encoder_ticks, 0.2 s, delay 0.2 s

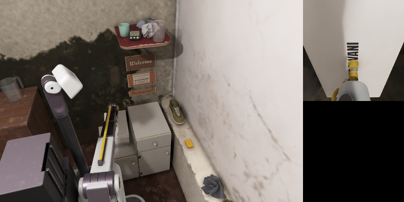R joints -82 76 179 179 0 -75 -18, 167 803 119, 0 0 -100, -98 -17 0, 0. Torso joints 350. Camera 176 -575 1443, 18 76 -63, 97 -25 -2
1119,2909,179,179,2051,1190,1839,0,350

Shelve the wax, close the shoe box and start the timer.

1119,2909,179,179,2051,1189,1839,40,350
